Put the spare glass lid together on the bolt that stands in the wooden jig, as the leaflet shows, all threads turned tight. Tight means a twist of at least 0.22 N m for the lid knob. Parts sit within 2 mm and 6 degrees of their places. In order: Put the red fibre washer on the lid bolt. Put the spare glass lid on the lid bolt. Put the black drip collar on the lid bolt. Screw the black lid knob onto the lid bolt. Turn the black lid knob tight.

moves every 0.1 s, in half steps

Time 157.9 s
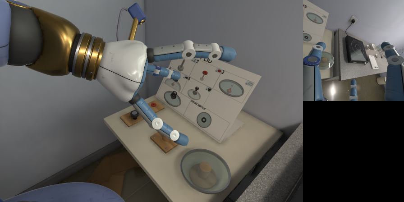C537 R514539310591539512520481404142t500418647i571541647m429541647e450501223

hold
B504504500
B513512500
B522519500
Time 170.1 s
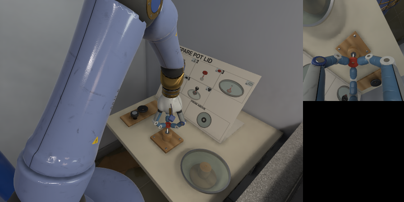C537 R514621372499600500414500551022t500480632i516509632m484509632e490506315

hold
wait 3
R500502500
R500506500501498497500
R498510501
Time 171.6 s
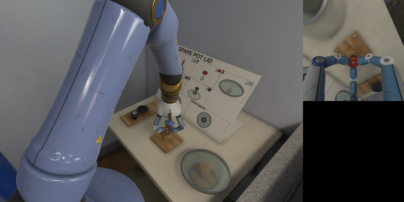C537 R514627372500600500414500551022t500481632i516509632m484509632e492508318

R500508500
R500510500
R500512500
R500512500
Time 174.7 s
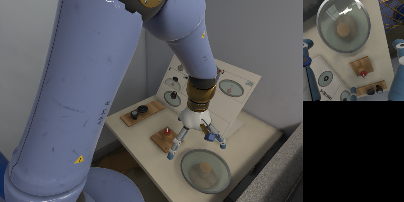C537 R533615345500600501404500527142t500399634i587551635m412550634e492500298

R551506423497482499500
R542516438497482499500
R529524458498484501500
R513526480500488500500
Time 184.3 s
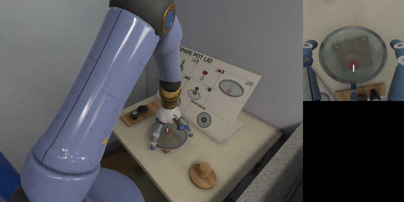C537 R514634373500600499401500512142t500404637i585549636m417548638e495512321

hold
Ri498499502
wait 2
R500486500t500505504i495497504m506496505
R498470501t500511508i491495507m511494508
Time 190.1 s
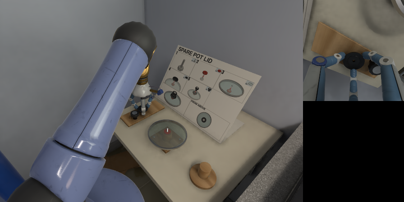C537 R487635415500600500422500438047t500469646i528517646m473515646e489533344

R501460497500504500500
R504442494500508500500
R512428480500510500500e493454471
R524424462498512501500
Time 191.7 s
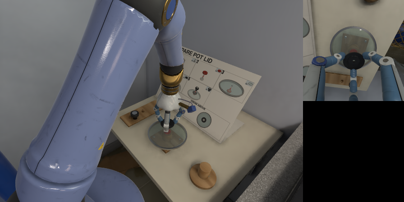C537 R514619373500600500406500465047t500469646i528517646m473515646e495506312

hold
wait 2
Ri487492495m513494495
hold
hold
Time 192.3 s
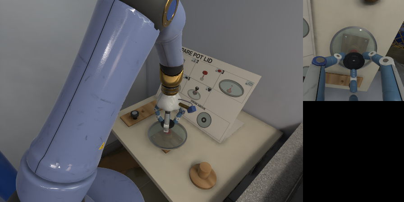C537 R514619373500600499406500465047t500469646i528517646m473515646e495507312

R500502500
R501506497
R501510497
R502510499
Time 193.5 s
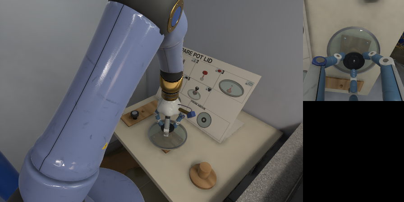C537 R514625373500600499406500465047t500469646i528517646m473515646e497509314

R500508500
hold
hold
hold
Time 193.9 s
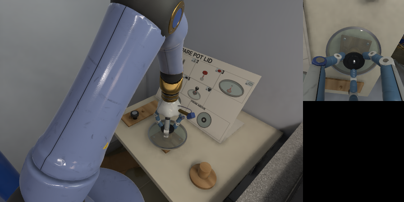C537 R514626373500600499406500465047t500469646i528517646m473515646e497509315

R500500500500498500500t500507498i490494497m510496497
R500500500500494500500t500502499i497498499m504499499
R500500500500494500500t500499500i501500500m499500500
R499498498500494500500t500499500i501500500m499500500
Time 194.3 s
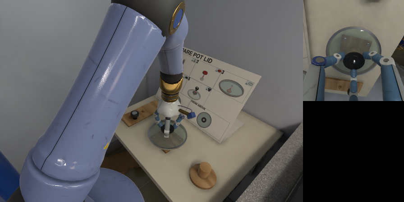C537 R514626373500600499407500462050t500468646i529517646m472516646e498509315

R499486498t500498500i501501500m498501500
R498472501500498500500t500498500i502501500m498501500
R484456515500498500500t500496500i503502500m497502500
R467446530500496500500i502501500
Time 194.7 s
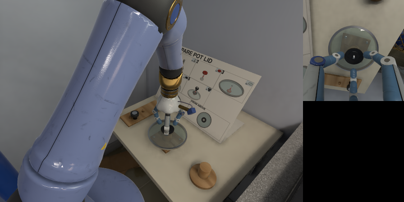C537 R513620374500600499408500460055t500465646i531519647m470517646e496507313

R446460548500494500500m498501500
R428484563500492500500t500499500m498501500
R421496571500492500500e473516550
R419500571500492500500
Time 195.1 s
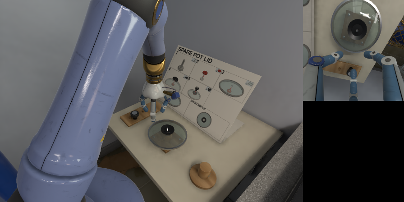C537 R499615386501600499411500455059t500462646i532519647m468519646e490508319

R417502572500492500500
R422506568500492500500
R436522556503490501500
R452538541503492501500
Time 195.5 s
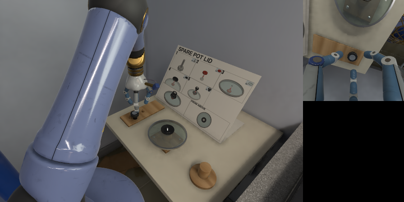C537 R482617401501600499414500450059t500462646i532519647m467519646e485514331

R474540521500494500500
R491532506500496500500
R500518500
R502508499
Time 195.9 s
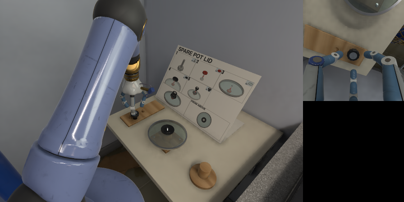C537 R479624403500600499415500447059t500462646i532519647m467519646e485519335

hold
hold
hold
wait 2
R500508500t500505500i496497500m504498500
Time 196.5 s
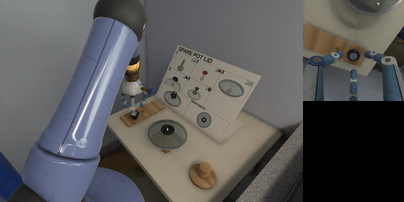C537 R479625403500600499415500447059t500463646i532519647m467519646e485519335

R500516500
R500526500t500501500i500499500m501500500
R499532498503498501500t500503499i495497499m504497499
R498526501t500501500i499500500m501499500
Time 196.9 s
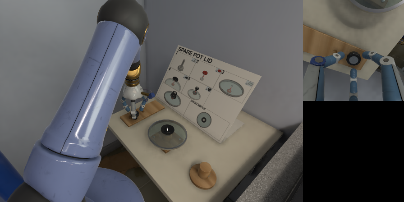C537 R479631403500600500416500446050t500467646i528516646m471517646e485521337

R500516500t500503500i496498499m503498500
R500510500t500499501i501501501m500500501
hold
Rt500499500
Ri501500500
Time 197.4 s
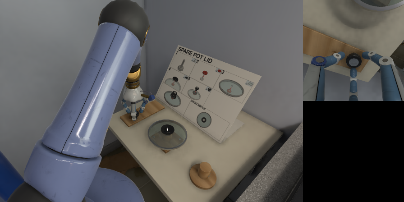C537 R479632404500600500416500446050t500467646i529516647m472516647e486522338

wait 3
Rt500505500i494497500m505497500
Rt500511500i489494500m510494500
Rt500512500i489494500m511494500
Rt500502500i496498499m504498499
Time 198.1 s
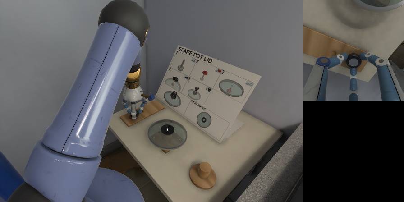C537 R479632404500600500416500446035t500475647i522513648m478513648e486522338

Rt500505497i491495495m509495495
Rt500511494i484490491m516491491
Rt500514493i481489490m518490490
Ri482490491
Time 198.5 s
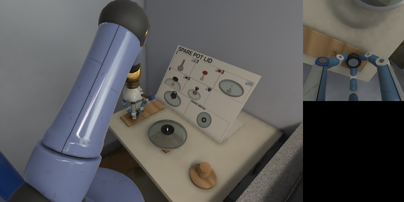C537 R479632404500600500416500446033t500475646i522512646m479512646e486522338

Ri482491491
Rt500513495
hold
hold
R500492500
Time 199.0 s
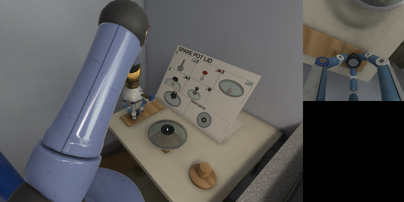C537 R479632404500600500416500446033t500475646i521512646m479512646e486522338

R499480498
R499460498500494500500
R503442497500486500500
R514426488500478500500
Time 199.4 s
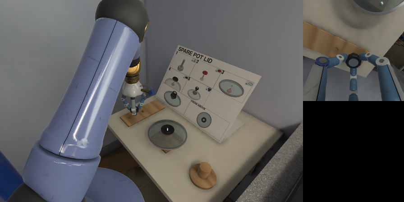C537 R479624403500600500418500442033t500475646i521512646m479512646e486518335

R527420476498472501500
R548434459498470501500
R564454444500470500500
R575476433500470500500
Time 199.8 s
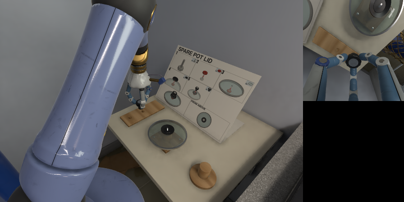C537 R488610395500600501433501426033t500475646i521512646m479512646e489510322

R578492430498472501500
R582498431498472501500
R578500432498470501500e521484451
R570506438498470501500e519490460
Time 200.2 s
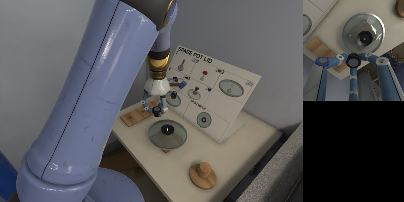C537 R506609380500600500451500413033t500475646i521512646m479512646e495506310

R557514449500472500500e527500465
R535520469500478500500e530508477
R516522485498484501500e525512492
R505516496e519512499
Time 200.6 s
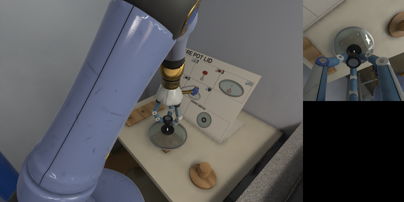C537 R514613372500600500467500406033t500475646i521512646m479512646e501507305

R500508500499498498500e512508497
R500502500
hold
hold
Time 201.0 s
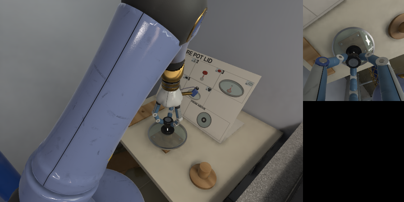C537 R514615372500600500468500405033t500475646i521512646m479512646e502508305

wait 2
R500502500
R500506500501500502500
R500508500e516508498
R500508500m516490492e518510497
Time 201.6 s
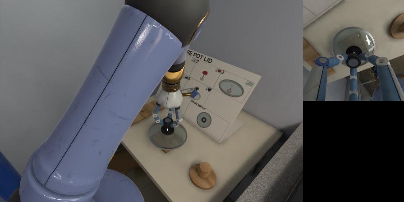C537 R514616372500600500468500405033t500475646i521512646m479512646e504509305

R500510500e513510499
R500510500
R500508500
R500508500
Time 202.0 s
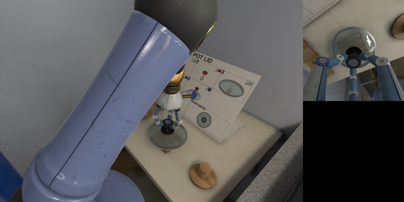C537 R514618372499600500468500405033t500475646i521512646m479512646e506510305

R500508500
hold
hold
hold
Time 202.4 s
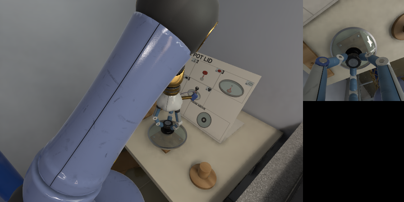C537 R514619372500600500468500405033t500475646i521512646m479512646e506511306

R500500500500512500500
R500502500500534500500
R500502500499562498500
R500504500499588498500
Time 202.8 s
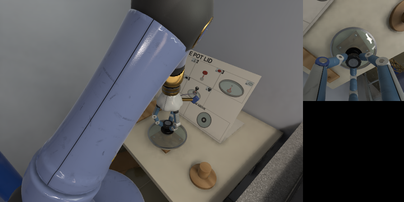C537 R514619372500600500445500416033t500475646i521512646m479512646e504510307

R500502500500604500500
R500502500500608500500
R501502502499610498500
R501502502497610499500
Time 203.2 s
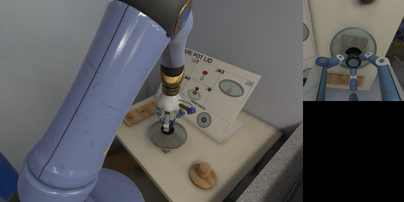C537 R514619372500600500402500480033t500475646i521512646m479512646e498507310

R500502500498610501500
R500502500500610500500
R500502500499610498500
R501502502499610498500
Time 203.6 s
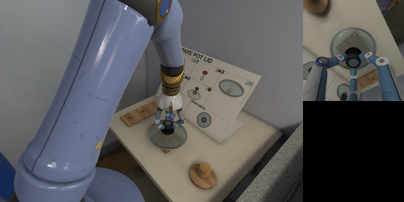C537 R514619372500600500419500559033t500475646i521512646m479512646e492506313

R503502501500608500500
R502500499500608500500
R500502500500610500500
R500502500499610498500
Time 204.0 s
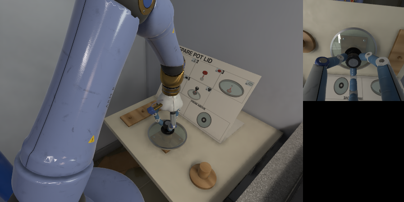C537 R514619372500600500487500599033t500475646i521511646m479512646e487505316

R500500500499608498500
R501500502500608500500
R503502501500610500500
R502502499500608500500
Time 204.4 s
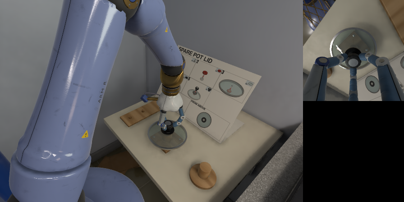C537 R514619372500600500564500577033t500475646i521511646m479512646e483505319

R500502500499608498500
R501502502499608498500
R501500502500610500500
R502500499500608500500
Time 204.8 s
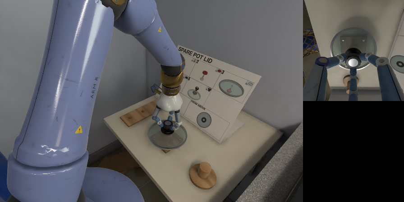C537 R514619372499600500600501506033t500475646i521512646m479512646e478505321

R502502499499608498500
R500502500499608498500
R500502500499608498500
R500500500499608498500
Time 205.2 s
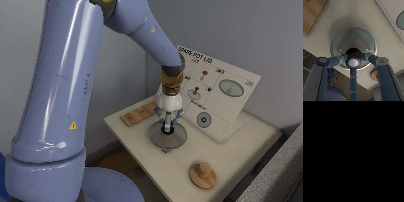C537 R514619372499600500573500431033t500475646i521512646m479512646e473506325

R501502502499608498500
R503502501500610500500
R503502501502610499500
R500502500499608498500
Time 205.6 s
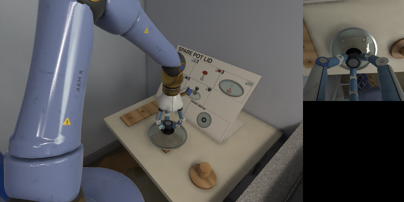C537 R514619372499600500499500400033t500476646i521512646m478512646e468507328

R500502500499608498500
R501502502499608498500
R503502501499584498500
R503502501500540500500
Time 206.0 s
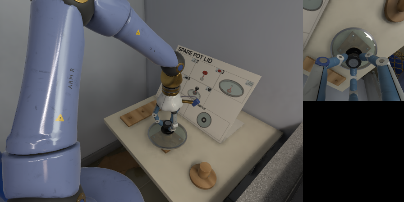C537 R514620372500600500431500427033t500476646i521512646m478512646e463509332

R500502500500510500500
hold
hold
hold
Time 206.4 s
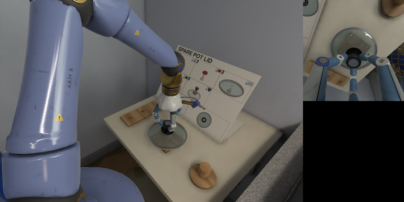C537 R514620372500600500428500431033t500476646i521512646m478512646e462509332

R503502501500496500500t500507497i491495496m509494496
R503502501499492498500t500499500i499500500m501500500e494504507
R502502499499488498500i501500500m499500500e490504508
R500502500500476500500t500498500i501500500m499500500
